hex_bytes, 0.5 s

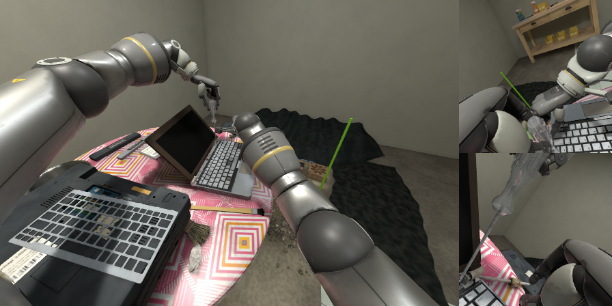R 19 318 542, -12 90 41, 4 -41 91, 7, tips 13 25 105, 13 53 106, 6 37 62, -8 34 55, -18 33 50. L -59 203 524, 14 95 -27, -98 10 -18, 7, tips 13 -25 104, 13 -52 106, 5 -38 52, -9 -36 47, -18 -35 43. Camera 386, 0 61 79, 100 0 0

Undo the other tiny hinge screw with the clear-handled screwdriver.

7FF800800800800800E9A8008008008008008008008008008008008008008008008078047FF7C680A8A5FFF800800800800800800800800800800800800800800800
